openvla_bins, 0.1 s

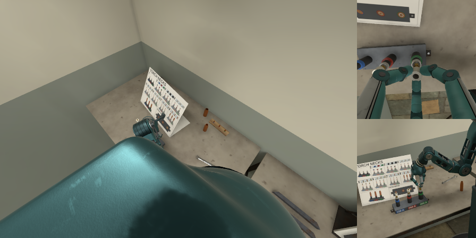R -143 98 722, 4 51 86, 20 84 -51, 18, tips 0 -17 152, 14 8 151, -16 9 152. Base. Camera 817, 0 -53 -85

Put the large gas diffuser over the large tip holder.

128 128 129 130 122 132 5 128 128 128 128 128 128 128 128 128 128 128 128
